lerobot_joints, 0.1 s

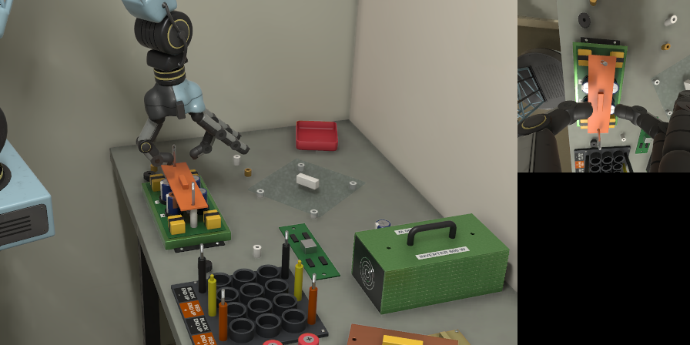R joints -10 17 0 138 -7 20 30, 503 70 122, 10 -2 -99, 97 -22 11, 33, tips 0 -29 158, 30 123 159, 0 27 160, -30 122 159. Torso joints 540. Base. Camera -180 -1329 922, 46 75 -47, 86 -52 2
{"j1.pos": -10.1, "j2.pos": 16.8, "j3.pos": 0.3, "j4.pos": 138.0, "j5.pos": -7.1, "j6.pos": 19.7, "j7.pos": 30.1, "grip.pos": 22, "thumb_x.pos": 0.0, "thumb_y.pos": -29.3, "thumb_z.pos": 157.9, "index_x.pos": 30.3, "index_y.pos": 122.8, "index_z.pos": 158.7, "middle_x.pos": 0.0, "middle_y.pos": 26.9, "middle_z.pos": 159.9, "ring_x.pos": -30.3, "ring_y.pos": 122.0, "ring_z.pos": 159.4, "t1.pos": 540.2, "forward.pos": 0.0, "left.pos": 0.0, "turn_left.pos": 0.0}

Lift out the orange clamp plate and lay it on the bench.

{"j1.pos": -9.7, "j2.pos": 18.0, "j3.pos": 0.2, "j4.pos": 138.4, "j5.pos": -7.4, "j6.pos": 18.0, "j7.pos": 29.8, "grip.pos": 22, "thumb_x.pos": 0.0, "thumb_y.pos": -29.2, "thumb_z.pos": 157.9, "index_x.pos": 30.3, "index_y.pos": 125.2, "index_z.pos": 157.1, "middle_x.pos": 0.0, "middle_y.pos": 27.0, "middle_z.pos": 160.0, "ring_x.pos": -30.3, "ring_y.pos": 124.8, "ring_z.pos": 156.8, "t1.pos": 540.3, "forward.pos": -0.1, "left.pos": 0.0, "turn_left.pos": 0.0}
